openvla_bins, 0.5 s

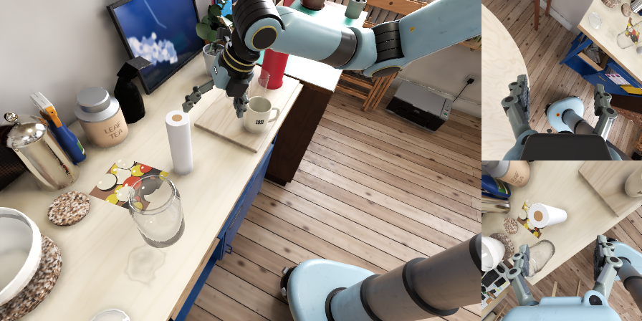R -65 -116 594, -40 46 79, 87 -7 48, 104. L 162 457 198, -63 26 73, 0 -94 34, 104. Camera 1482, 10 -61 -79

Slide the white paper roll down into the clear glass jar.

90 124 140 168 101 73 255 128 128 128 128 128 128 255
